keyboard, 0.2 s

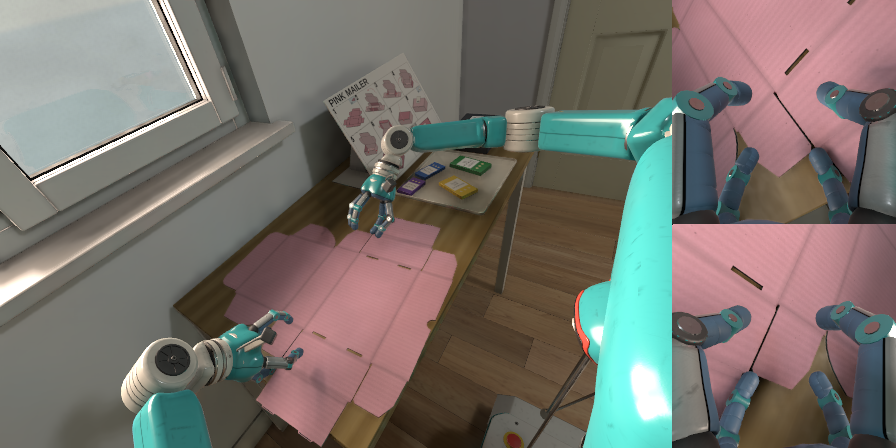R -30 495 597, -49 70 -52, -73 -1 68, 66, tips 0 -40 123, 39 0 123, 0 39 123, -39 0 123. L -202 495 317, 43 70 57, 80 0 -60, 66, tips 0 40 123, 39 0 124, 0 -39 123, -39 0 123. Base. Camera 1273, -13 61 78, 98 20 0

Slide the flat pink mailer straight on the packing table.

R> d13 r1 s5 q2 L> d4 r1 w1
